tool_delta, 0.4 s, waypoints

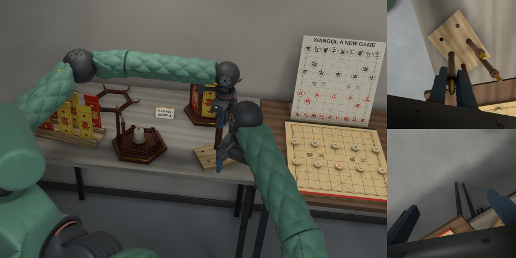R 169 957 982, 0 100 0, -86 0 51, 110. L 148 1067 1361, 0 100 0, 51 0 86, 15. Base. Camera 1256, 3 63 78, 100 -4 0

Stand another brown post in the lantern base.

R500501499 L606439476501499500493 B500500500
